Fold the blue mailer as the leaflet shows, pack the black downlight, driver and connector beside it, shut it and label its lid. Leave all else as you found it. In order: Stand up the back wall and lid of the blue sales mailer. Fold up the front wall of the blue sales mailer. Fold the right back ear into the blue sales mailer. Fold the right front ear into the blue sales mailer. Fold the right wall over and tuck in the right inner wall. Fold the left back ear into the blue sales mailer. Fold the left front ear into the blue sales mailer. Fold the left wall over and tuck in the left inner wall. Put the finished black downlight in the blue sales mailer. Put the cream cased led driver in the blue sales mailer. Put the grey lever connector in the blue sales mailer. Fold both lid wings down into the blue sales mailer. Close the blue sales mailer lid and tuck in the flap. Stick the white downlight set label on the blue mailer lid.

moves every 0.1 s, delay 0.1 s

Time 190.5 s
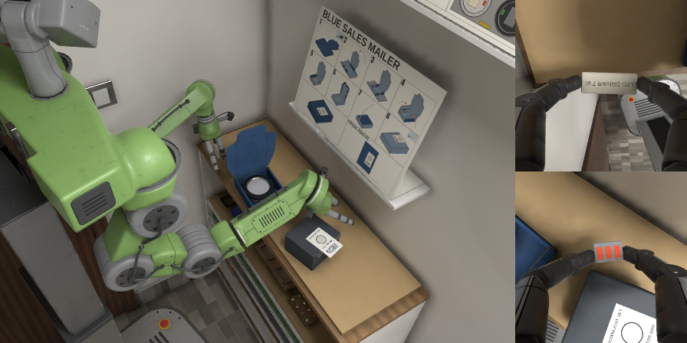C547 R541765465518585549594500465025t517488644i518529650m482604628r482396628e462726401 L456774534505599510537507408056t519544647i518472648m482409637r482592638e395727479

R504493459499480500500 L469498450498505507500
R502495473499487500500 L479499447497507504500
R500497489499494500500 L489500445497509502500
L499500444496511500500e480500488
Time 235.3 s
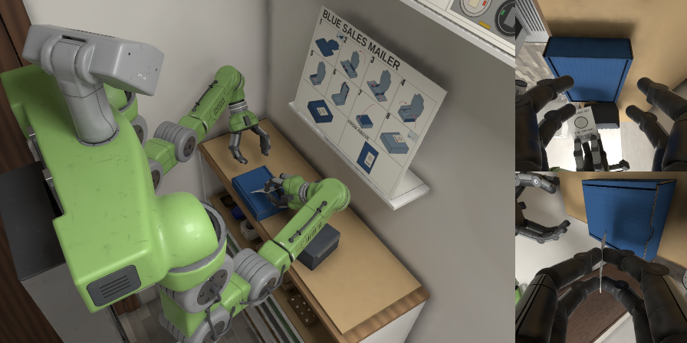C547 R506761484447562557528577443000t519495646i518507646m482504646r482493646e492724388 L492767522529581449587500550062t518544647i518466647m482466647r482535647e439718484

R492503548500509484500 Lt500489500i500512500m500512500r500488500
R496501530501506489500m500488494 Lt500488500i500511500m500511500r500489500
R499499511 Lt500488500i500505500m500506500r500494500
Lt500487500i500504500m500504500r500496500
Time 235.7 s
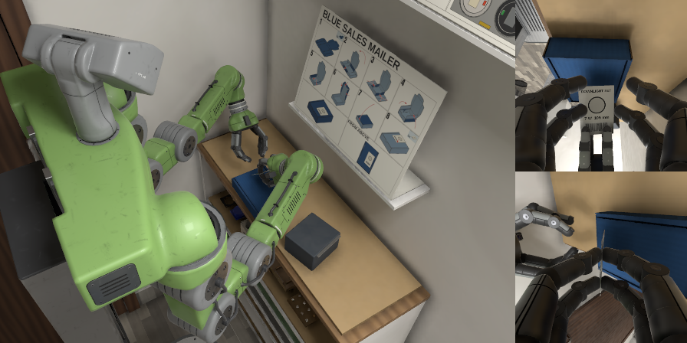C547 R503763501463571561535571439000t519496646i518507646m482504646r482493646e490723394 L492767522529581449587500550035t518530647i518480647m482479647r482521647e439718484

R501499498 Lt500497499i500504499m500505499r500495499
Lt500495498i500510497m500510497r500490497
Lt500496500i500501500m500500499r500499500
Lt500495499i500502499m500502499r500497499
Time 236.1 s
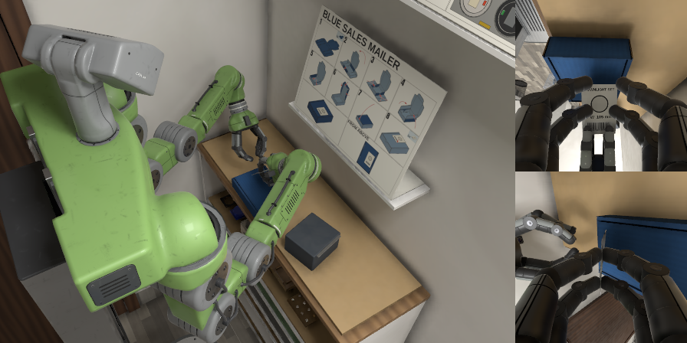C547 R504763501464570561535571439000t519496646i518507646m482504646r482493646e490723394 L492767522529581449587500550023t518523646i518484646m482485646r482516646e439718484

R500500499 L499499498t500500501i500495502m500495502r500505502
Lt501500500i500498501m500498501r500502500
L500499497t500499501i500497501m500497501r500503501
R500499498
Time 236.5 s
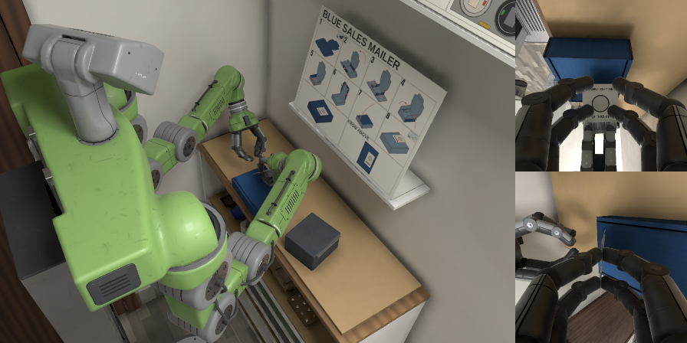C547 R504763501464570561535571439000t519496646i518507646m482504646r482493646e490723394 L492767522529581449587500550020t519519646i518483646m482483646r482517646e439718484

R500499498
R500503497500500499500 Lr500501500
R499509495501498497500
R499514493502497496500
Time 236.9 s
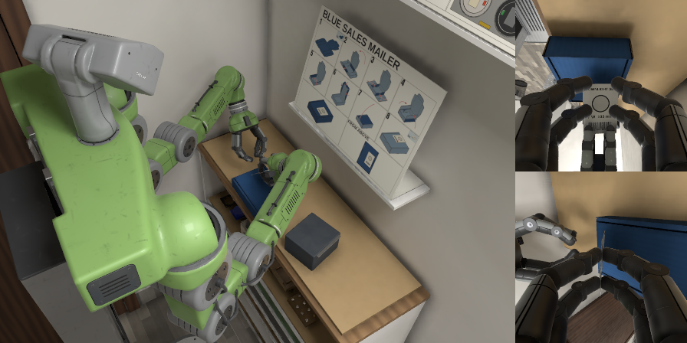C547 R504763501465571561535571439000t519496646i518507646m482504646r482493646e490723394 L492767522529581449587500550020t518518647i518482647m482482647r482517647e439718484

R501514492
R502513491501499499500
R502511492501499499500
R502511493
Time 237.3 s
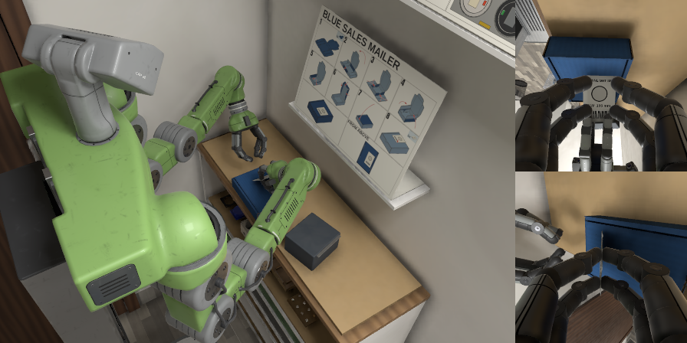C547 R504769498465571562540570441000t519496646i518507646m482504646r482493646e489726392 L492767522529581449587500550020t518518647i518482647m482482647r482518647e439718484

R503511493
R503511493
R502511493
R501508495
